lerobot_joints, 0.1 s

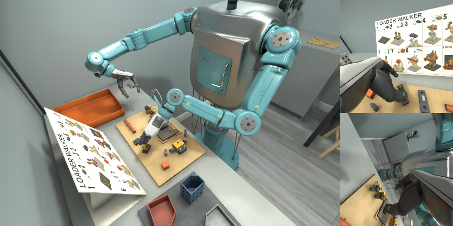R joints 79 31 -71 57 116 -114 -157, 479 -203 970, -3 51 -86, -100 1 4, 32, tips 15 15 124, 15 79 126, 6 44 74. L joints 42 12 -50 98 -1 -83 96, 564 38 907, 28 -41 -87, -83 -56 0, 30, tips 15 -16 124, 15 -78 125, 6 -44 74. Torso joints 324. Base. Camera 736 489 1465, -42 -61 -67, -80 60 -4
{"right_j1.pos": 79.0, "right_j2.pos": 31.3, "right_j3.pos": -70.9, "right_j4.pos": 56.7, "right_j5.pos": 115.7, "right_j6.pos": -114.3, "right_j7.pos": -156.9, "right_grip.pos": 33, "right_thumb_x.pos": 14.8, "right_thumb_y.pos": 14.6, "right_thumb_z.pos": 124.2, "right_index_x.pos": 15.1, "right_index_y.pos": 78.7, "right_index_z.pos": 125.6, "right_middle_x.pos": 6.4, "right_middle_y.pos": 43.8, "right_middle_z.pos": 74.1, "left_j1.pos": 42.3, "left_j2.pos": 12.3, "left_j3.pos": -50.2, "left_j4.pos": 98.4, "left_j5.pos": -0.6, "left_j6.pos": -82.8, "left_j7.pos": 95.6, "left_grip.pos": 31, "left_thumb_x.pos": 15.2, "left_thumb_y.pos": -15.6, "left_thumb_z.pos": 124.5, "left_index_x.pos": 15.3, "left_index_y.pos": -77.9, "left_index_z.pos": 125.5, "left_middle_x.pos": 6.3, "left_middle_y.pos": -43.6, "left_middle_z.pos": 74.4, "t1.pos": 324.1, "forward.pos": 0.0, "left.pos": 0.0, "turn_left.pos": 0.0}

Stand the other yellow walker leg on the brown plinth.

{"right_j1.pos": 79.0, "right_j2.pos": 31.3, "right_j3.pos": -70.9, "right_j4.pos": 56.8, "right_j5.pos": 115.6, "right_j6.pos": -114.3, "right_j7.pos": -156.8, "right_grip.pos": 33, "right_thumb_x.pos": 14.8, "right_thumb_y.pos": 14.5, "right_thumb_z.pos": 124.2, "right_index_x.pos": 15.3, "right_index_y.pos": 78.4, "right_index_z.pos": 125.5, "right_middle_x.pos": 6.4, "right_middle_y.pos": 43.9, "right_middle_z.pos": 73.5, "left_j1.pos": 42.0, "left_j2.pos": 12.3, "left_j3.pos": -50.3, "left_j4.pos": 98.0, "left_j5.pos": -0.8, "left_j6.pos": -82.3, "left_j7.pos": 95.7, "left_grip.pos": 29, "left_thumb_x.pos": 15.3, "left_thumb_y.pos": -18.7, "left_thumb_z.pos": 124.5, "left_index_x.pos": 15.3, "left_index_y.pos": -74.9, "left_index_z.pos": 125.5, "left_middle_x.pos": 6.0, "left_middle_y.pos": -43.6, "left_middle_z.pos": 74.9, "t1.pos": 324.1, "forward.pos": 0.0, "left.pos": -0.1, "turn_left.pos": 0.0}
